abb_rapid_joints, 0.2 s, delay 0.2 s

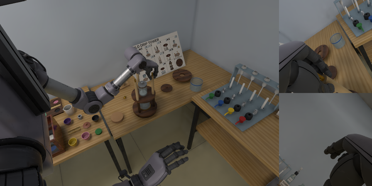R joints -35 12 138 146 8 -149, 399 -185 339, 87 -8 -49, 50 20 84, 96, tips 15 -12 123, 26 105 124, 5 106 125, -16 106 122, -40 102 103. L joints 26 3 93 -3 -82 9, 609 310 295, 2 1 -100, -99 -17 -2, 10, tips 15 -35 124, 22 -60 125, 5 -60 125, -12 -43 55, -28 -40 51. Torso joints 548. Base. Camera 218 -385 925, 28 67 -69, 88 -47 -10
T_ROB_R: MoveAbsJ [-35.0,12.0,138.1,145.5,8.1,-148.8], vmax, fine, tool0;
T_ROB_R: g_MoveTo 96.0;
T_ROB_R: Set_thumb [15.0,-12.1,123.1];
T_ROB_R: Set_index [25.9,105.4,124.4];
T_ROB_R: Set_middle [5.0,106.3,125.3];
T_ROB_R: Set_ring [-16.1,106.2,121.7];
T_ROB_R: Set_little [-39.7,102.0,103.2];
T_ROB_L: MoveAbsJ [26.4,3.2,93.2,-3.3,-82.1,8.6], vmax, fine, tool0;
T_ROB_L: g_MoveTo 10.4;
T_ROB_L: Set_thumb [15.4,-34.6,124.1];
T_ROB_L: Set_index [21.6,-60.2,125.2];
T_ROB_L: Set_middle [5.0,-59.8,125.2];
T_ROB_L: Set_ring [-11.8,-42.9,55.4];
T_ROB_L: Set_little [-27.7,-39.8,51.0];
Set_torso [547.8];
Set_base [0.0,0.0,0.0];

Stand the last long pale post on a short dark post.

T_ROB_L: MoveAbsJ [26.4,3.2,93.1,-3.2,-82.1,8.6], vmax, fine, tool0;
T_ROB_L: g_MoveTo 15.6;
T_ROB_L: Set_thumb [15.1,-30.9,124.3];
T_ROB_L: Set_index [21.7,-63.1,125.0];
T_ROB_L: Set_middle [5.0,-62.8,125.3];
T_ROB_L: Set_ring [-11.6,-42.1,56.0];
T_ROB_L: Set_little [-27.5,-39.9,50.9];
Set_base [0.2,0.1,0.0];
